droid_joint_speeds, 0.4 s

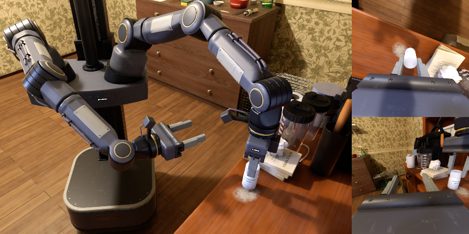R joints -24 103 25 30 53 67 62, 461 371 99, -39 92 0, 92 39 0, 66. L joints 31 59 10 38 -28 76 -141, 594 510 72, 0 1 -100, -86 50 0, 34. Torso joints 495. Camera 1076 261 591, -81 7 -58, 9 100 0

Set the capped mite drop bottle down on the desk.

[0.00, 0.00, 0.00, 0.00, 0.00, 0.00, 0.00, 0.40, 0.00, 0.00, 0.00, 0.00, 0.00, 0.00, 0.00, 0.49, 0.000]
